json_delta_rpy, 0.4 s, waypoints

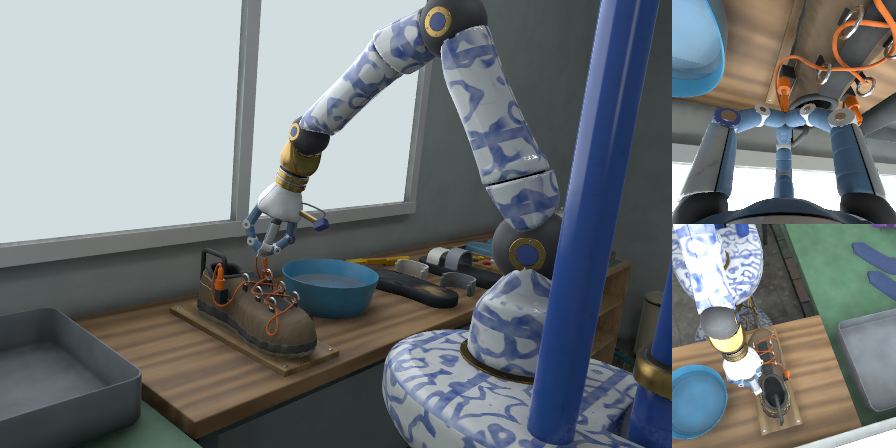R 560 78 137, 31 11 -94, 15 97 17, 0, tips 0 -7 134, 7 5 134, -6 3 133. Base. Camera -271 763 431, 67 -72 -20, -71 -69 9

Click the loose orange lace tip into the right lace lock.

{"arm": {"position": {"x": -1.8, "y": -0.4, "z": -0.9}, "rotation": {"roll": -0.6, "pitch": 1.5, "yaw": 0.0}, "thumb": {"thumb_x": 0.0, "thumb_y": 6.0, "thumb_z": -4.0}, "index": {"index_x": -8.0, "index_y": -5.9, "index_z": -6.0}, "middle": {"middle_x": 5.0, "middle_y": -2.9, "middle_z": -4.0}}, "base": {"forward": -0.1, "left": 0.0, "turn_left": 0.0}}
